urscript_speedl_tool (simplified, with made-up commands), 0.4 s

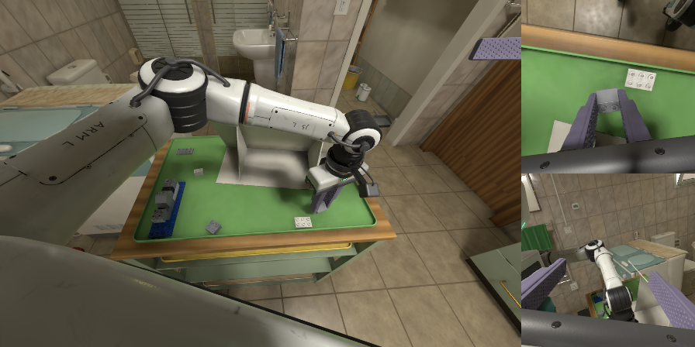R 294 50 223, -97 7 23, 24 34 91, 128. L 174 448 254, 1 100 0, -93 1 -36, 31. Base. Head 15 50. Camera 498, 0 77 64, 100 0 0

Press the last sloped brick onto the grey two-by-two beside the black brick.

right: speedl(in_tool([0.000, 0.000, 0.000, 0.00, 0.00, 0.00]), a=5)
right: rq_move(0)
left: speedl(in_tool([-0.048, 0.095, -0.029, 0.00, 0.00, -0.70]), a=5)
left: rq_move(255)
set_base([0.000, 0.000, 0.000])
set_head([0.00, 0.00])
